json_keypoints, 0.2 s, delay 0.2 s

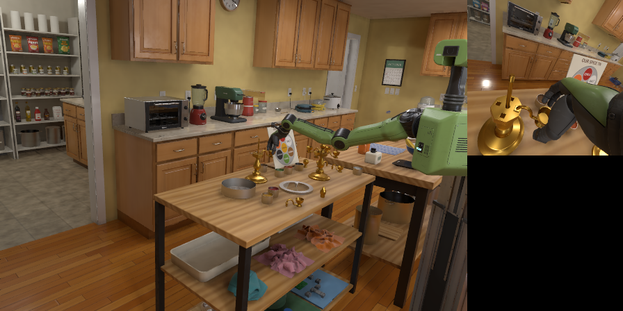R 575 -657 176, 20 -2 -98, 6 -100 3, 58, tips 15 10 125, 24 83 126, 6 83 125, -10 40 66. Base. Camera 982 1191 640, -10 -96 -26, -99 9 5
{"arm": {"points": [552.0, -655.1, 293.3, 573.2, -617.9, 174.5, 577.7, -696.1, 176.7], "thumb": [14.7, 9.7, 124.8], "index": [24.1, 82.9, 125.6], "middle": [6.3, 83.2, 125.2], "ring": [-10.0, 40.3, 66.1]}, "base": [0.0, 0.0, 0.000]}

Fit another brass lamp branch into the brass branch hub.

{"arm": {"points": [552.1, -655.7, 320.9, 573.1, -618.3, 202.2, 578.0, -696.7, 204.3], "thumb": [14.7, 9.8, 124.9], "middle": [6.3, 83.7, 125.2], "ring": [-10.0, 40.4, 66.2]}, "base": [-0.2, 0.0, 0.001]}
